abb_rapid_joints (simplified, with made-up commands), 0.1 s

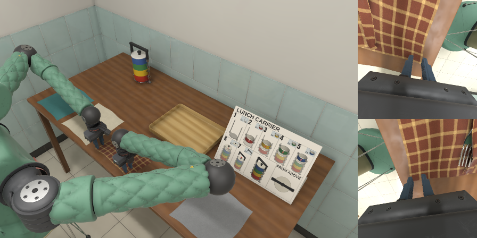R joints 89 41 -110 135 73 -76 7, 489 -86 822, 0 0 -100, 100 0 0, 22. L joints 92 48 -115 137 73 -74 1, 494 144 822, 0 0 -100, -100 0 0, 23. Torso joints 639. Base. Camera 13 -840 1931, 55 49 -68, 66 -75 -1
T_ROB_R: MoveAbsJ [88.7,40.8,-110.4,135.4,73.2,-76.0,7.1], v10, fine, tool0;
T_ROB_R: g_MoveTo 22.3;
T_ROB_L: MoveAbsJ [92.1,47.6,-114.6,136.7,73.2,-73.6,1.1], v10, fine, tool0;
T_ROB_L: g_MoveTo 22.6;
Set_torso [638.9];
Set_base [0.0,0.0,0.0];

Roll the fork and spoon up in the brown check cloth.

T_ROB_R: MoveAbsJ [87.9,40.3,-111.6,135.4,71.5,-75.3,8.0], v100, fine, tool0;
T_ROB_L: MoveAbsJ [91.0,47.4,-115.2,136.4,71.6,-73.1,1.4], v80, fine, tool0;
Set_torso [640.6];
Set_base [-0.1,-0.1,0.0];
